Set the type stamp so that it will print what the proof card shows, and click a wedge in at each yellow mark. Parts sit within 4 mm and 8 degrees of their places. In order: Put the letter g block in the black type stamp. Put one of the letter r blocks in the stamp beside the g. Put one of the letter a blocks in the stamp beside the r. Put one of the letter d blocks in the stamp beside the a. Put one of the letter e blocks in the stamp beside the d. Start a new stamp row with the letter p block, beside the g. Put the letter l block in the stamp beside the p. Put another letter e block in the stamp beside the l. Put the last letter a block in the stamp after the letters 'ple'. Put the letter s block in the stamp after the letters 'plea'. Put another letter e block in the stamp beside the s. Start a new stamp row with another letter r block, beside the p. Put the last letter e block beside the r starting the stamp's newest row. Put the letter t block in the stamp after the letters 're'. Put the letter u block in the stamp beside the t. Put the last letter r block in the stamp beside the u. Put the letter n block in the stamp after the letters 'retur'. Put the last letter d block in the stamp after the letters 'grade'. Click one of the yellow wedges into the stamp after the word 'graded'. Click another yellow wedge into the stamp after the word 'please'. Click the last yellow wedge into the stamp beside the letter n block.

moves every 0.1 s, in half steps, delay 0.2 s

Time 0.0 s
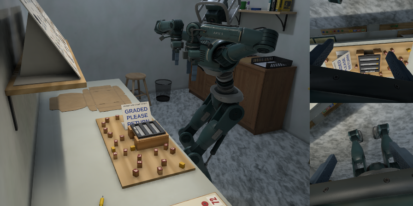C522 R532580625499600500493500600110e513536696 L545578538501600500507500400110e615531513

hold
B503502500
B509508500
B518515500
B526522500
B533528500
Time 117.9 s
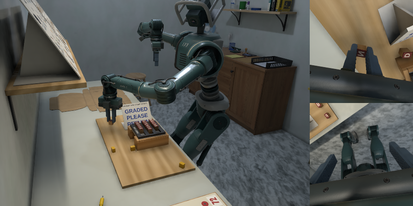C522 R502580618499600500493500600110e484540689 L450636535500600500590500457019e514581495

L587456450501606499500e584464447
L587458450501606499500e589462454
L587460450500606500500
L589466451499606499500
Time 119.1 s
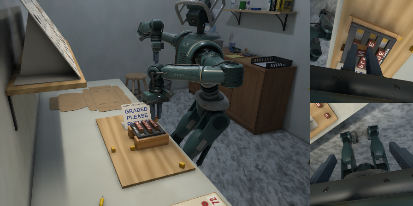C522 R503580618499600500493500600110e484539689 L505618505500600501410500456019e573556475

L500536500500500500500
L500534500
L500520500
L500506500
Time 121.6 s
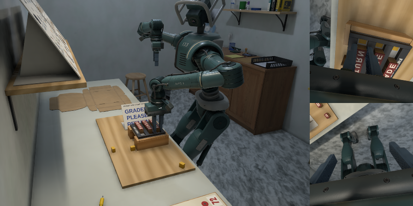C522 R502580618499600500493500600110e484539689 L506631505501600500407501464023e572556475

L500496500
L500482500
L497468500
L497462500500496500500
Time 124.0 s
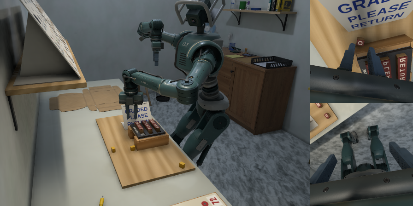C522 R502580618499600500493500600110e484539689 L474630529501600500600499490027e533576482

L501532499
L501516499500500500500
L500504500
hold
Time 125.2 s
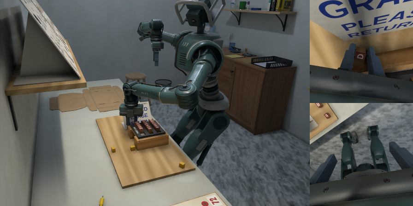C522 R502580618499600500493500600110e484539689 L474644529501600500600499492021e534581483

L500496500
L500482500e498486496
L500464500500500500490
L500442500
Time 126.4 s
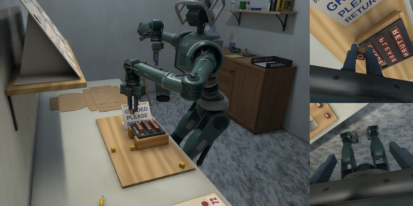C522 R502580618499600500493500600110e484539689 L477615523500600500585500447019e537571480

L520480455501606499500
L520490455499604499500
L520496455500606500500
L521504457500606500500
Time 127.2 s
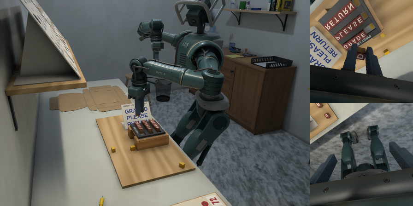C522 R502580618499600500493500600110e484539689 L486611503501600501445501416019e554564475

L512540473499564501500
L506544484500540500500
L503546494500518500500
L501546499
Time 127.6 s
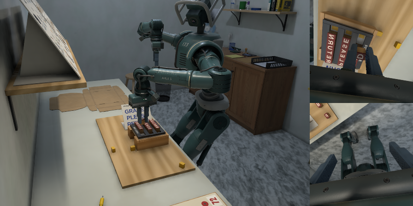C522 R502580618499600500493500600110e484539689 L489619496500600501409500459019e561561474

L500536500
L500520500500500500500
hold
hold
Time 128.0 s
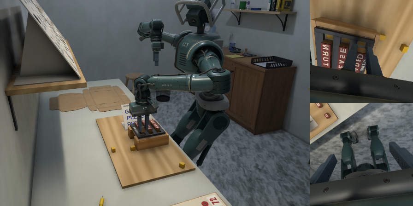C522 R502580618499600500493500600110e484539689 L490627496501600501407501464019e561562474

hold
L497502503
L497504506
L499508504
L499510501
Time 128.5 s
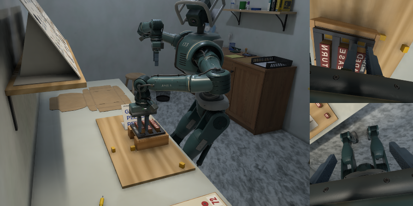C522 R502580618499600500493500600110e484539689 L489628496501600501407501464019e561563474

L499510501
L500510503
L499510504
L499508504
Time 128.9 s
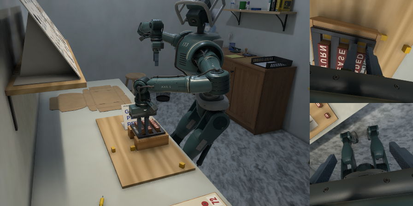C522 R502580618499600500493500600110e484539689 L489630497500600501407501464019e560563474

hold
L500502500
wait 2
L500500500500500500510
L500500500500500500508
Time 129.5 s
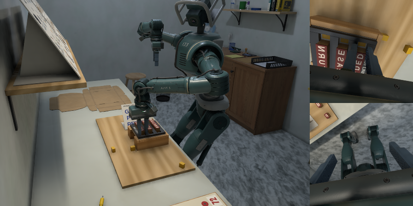C522 R502580618499600500493500600110e484539689 L489631497501600501407501464019e560564474

hold
hold
L500498500
L500486500
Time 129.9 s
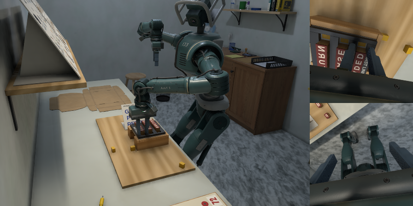C522 R502580618499600500493500600110e484539689 L489631497501600501407501464027e560564474

L500472500
L499468499500502500500
L491472497500510500500
L478484491500528500500
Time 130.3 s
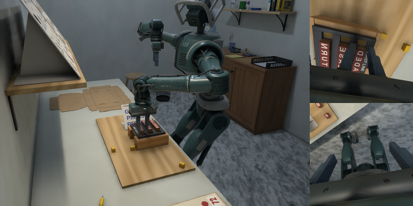C522 R502580618499600500493500600110e484539689 L489627497500600501407501464027e560563474

L460498484500550500505e466510501
L441512475500574500500
L428520471499592501500
L422530469500600500500
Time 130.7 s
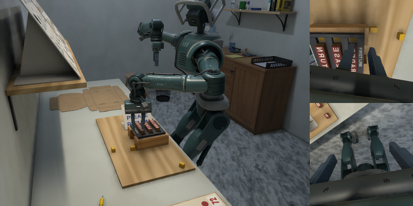C522 R502580618499600500493500600110e484539689 L483625494501600501400501492032e556564475

L421536468500602500500
L425538469499596501500
L434534474499586501500
L454530482499562501500
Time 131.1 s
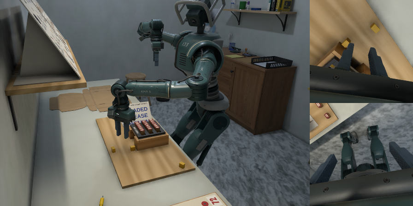C522 R502580618499600500493500600110e484539689 L466632487501600501421500562032e542571478

L471524490499538501500
L487514493499518501500
hold
L501502499
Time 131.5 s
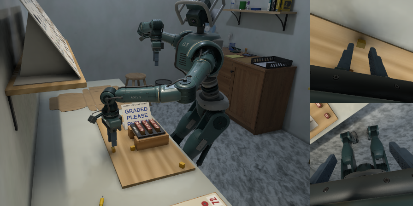C522 R502580618499600500493500600110e484539689 L456637484501600500453500588032e531575483

hold
hold
hold
L500524500
L500544500
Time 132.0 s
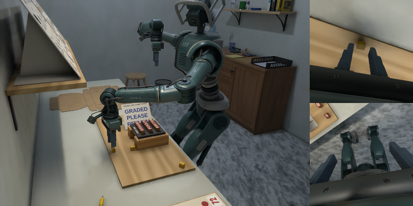C522 R502580618499600500493500600110e484539689 L456638484500600500453500588032e531575483

L499536499
L499514501500500500478e496498502
hold
L500498500
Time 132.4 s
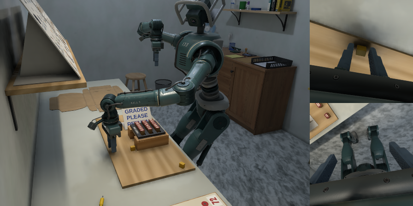C522 R502580618499600500493500600110e484539689 L456645484500600500453500588032e530578484

hold
L501498499500498500500
L509484503500488500500
L521466506500474500500
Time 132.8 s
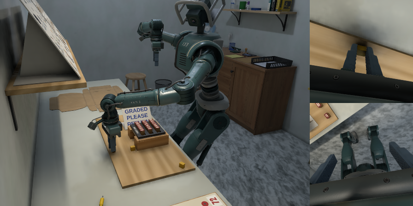C522 R502580618499600500493500600110e484539689 L456644484500600500453500588019e530577484

L543448513500448500500
L563440518500426500500
L576438521501410499500
L582440524501400499500
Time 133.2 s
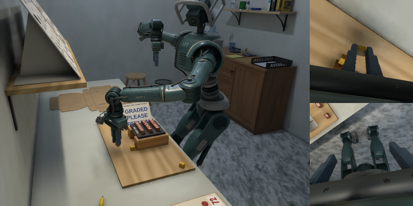C522 R502580618499600500493500600110e484539689 L463636486500600500429500571019e536574481

L583444525501398499500
L580454523501402499500
L567470519501416499500
L551488515501436499500
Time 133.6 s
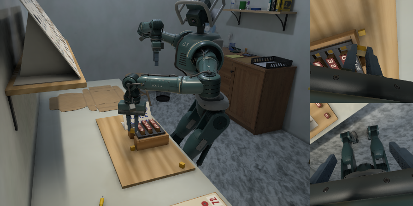C522 R502580618499600500493500600110e484539689 L481623491500600500400500505019e552566475

L529510510501462499500
L513526504500484500500
L504534501500496500500
L501534501
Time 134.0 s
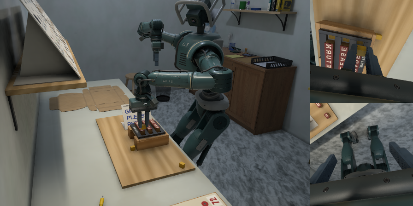C522 R502580618499600500493500600110e484539689 L490622494501600500407501464019e562561474

L500522500
hold
hold
hold
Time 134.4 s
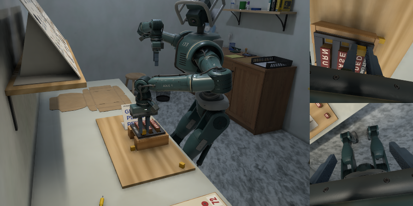C522 R502580618499600500493500600110e484539689 L491628494501600500407501464019e562562474

L499500504
L496502507
L496502507
L499504501
L500506500
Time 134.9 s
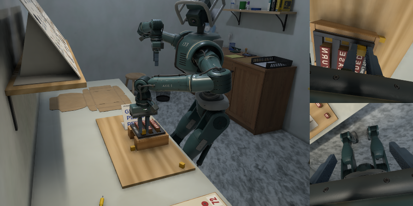C522 R502580618499600500493500600110e484539689 L490628495501600500407501464019e562562474

L500510500
L500512500
L501512499
hold
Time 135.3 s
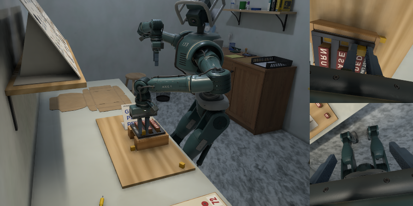C522 R502580618499600500493500600110e484539689 L490630495501600500407501464019e561562474

L499502501501500501500
hold
hold
L500508500
L500514500
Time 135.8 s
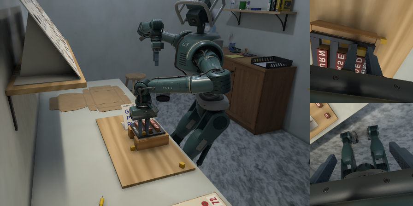C522 R502580618499600500493500600110e484539689 L490631495500600500407501464019e561562474

L500522500
L500528500
L500532500
L500532500
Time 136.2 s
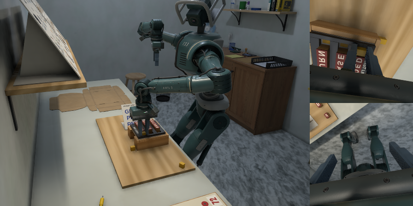C522 R503580618499600500493500600110e484539689 L490631495500600500407500464019e561562474

L500532500
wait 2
L500516500
L500504500500500497510
L500502500500500500508
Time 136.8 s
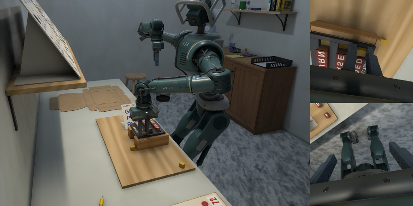C522 R503580618499600500493500600110e484539689 L490632495500600500407500464019e561563474

L500500500
hold
L500498500
L500486500
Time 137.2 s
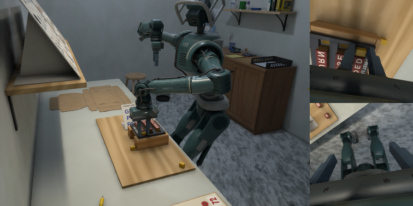C522 R502580618499600500493500600110e484539689 L490632495500600501407500464027e561562474

L501470499
L510468490500508500500
L520478478500518500500
L542492460499534499500
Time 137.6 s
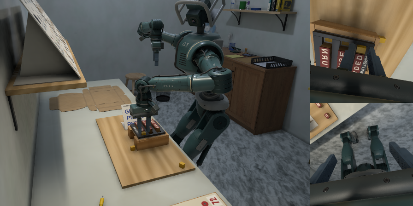C522 R502580618499600500493500600110e484539689 L491627494500600500407500464027e562562474

L562502443499548499505e562470503
L575514428501558499500e573466510
L579522421503564500500e568460514
L583528419500566500500e560460518
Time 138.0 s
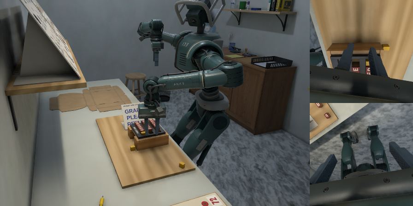C522 R502580618499600500493500600110e484539689 L501626484500600500400500493032e572556475

L583530419499568501500
L578532425500564500500
L570530434500556500500
L551526451499540499500
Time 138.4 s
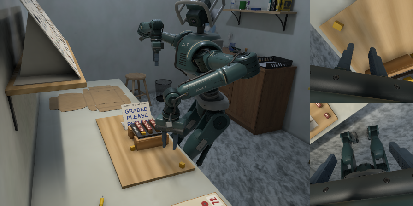C522 R502580618499600500493500600110e484539689 L519632466500600501409500541032e586548479

L529522472499524499500
L512512487500512500500
L504504496
hold
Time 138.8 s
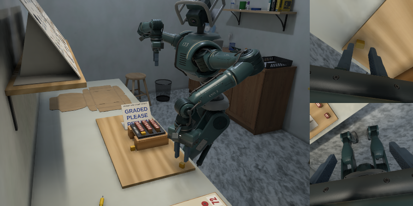C522 R502580618499600500493500600110e484539689 L529638457501600501423500563032e590546480

hold
L497524500
L496544499
L499536499
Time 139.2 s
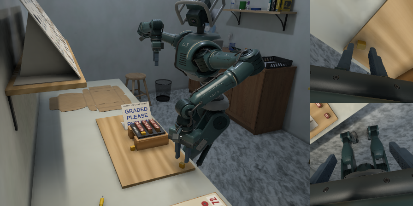C522 R502580618499600500493500600110e484539689 L529638457500600501423500564032e590546480

L499514499497500500478
hold
L499500501500500500500
hold
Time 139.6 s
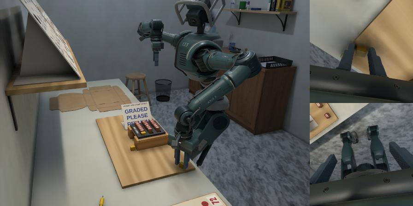C522 R502580618499600500493500600110e484539689 L529645457500600500423500564025e587547479

L499498501
L493486510500494500500
L484470520500484500500
L472460539500470500500
